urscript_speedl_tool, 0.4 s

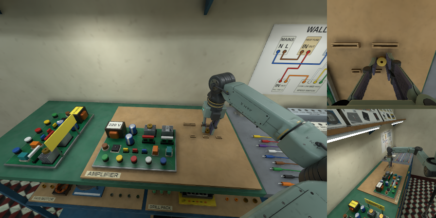R 213 472 447, 0 100 0, 100 0 -6, 23. Base. Head 4 38. Camera 505, 0 62 79, 100 0 0

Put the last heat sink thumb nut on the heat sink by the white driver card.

speedl(in_tool([-0.005, -0.021, -0.108, -0.02, 0.00, -0.21]), a=5)
rq_move(230)
set_base([0.000, 0.000, 0.000])
set_head([0.00, 0.00])
